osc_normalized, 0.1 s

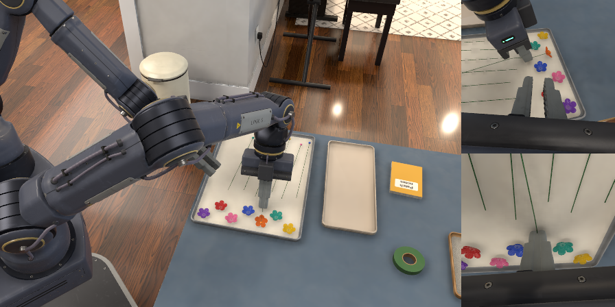R 524 -338 19, -25 -24 -94, 69 -72 0, 0. L 450 -241 97, 36 -76 -54, -90 -43 0, 14. Camera 75 -840 806, 42 59 -69, 81 -58 0

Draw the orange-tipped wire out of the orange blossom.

[0.002, -0.001, 0.035, -0.021, 0.025, 0.000, 1.00, -0.004, 0.007, 0.006, 0.000, 0.000, 0.000, 0.75]
